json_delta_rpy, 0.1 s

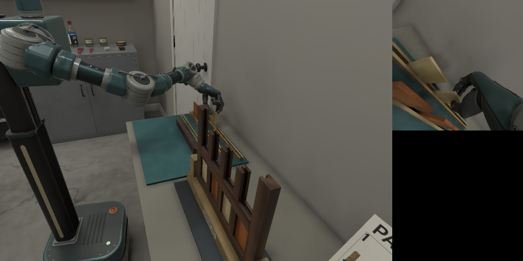R 702 12 94, 7 -49 -87, 99 14 0, 16, tips 16 32 123, 23 62 125, 6 64 125, -10 40 65, -21 39 59. Base. Camera 425 -944 571, 17 85 -51, 98 -19 1

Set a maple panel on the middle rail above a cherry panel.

{"arm": {"position": {"x": 0.3, "y": 1.0, "z": -0.9}, "grip": 0.21}}
